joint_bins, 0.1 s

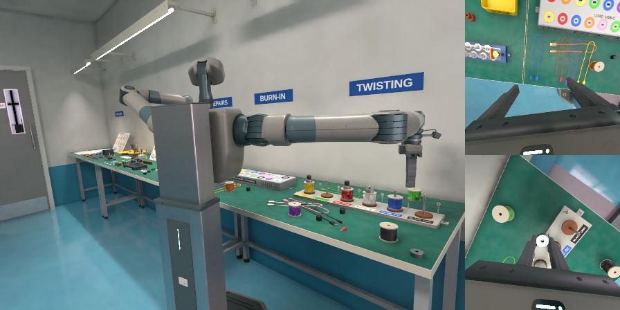R joints 70 90 -70 84 -90 89 -106, 435 -742 120, 0 -1 -100, -99 -16 0, 31. L joints -9 118 16 120 117 -80 34, 430 446 283, 0 0 -100, 0 -100 0, 128. Torso joints 665. Base. Camera -865 -707 456, 83 53 -16, 53 -84 -6

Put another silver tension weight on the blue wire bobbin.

127 131 128 134 129 127 117 42 128 128 128 128 128 128 128 255 128 128 128 128
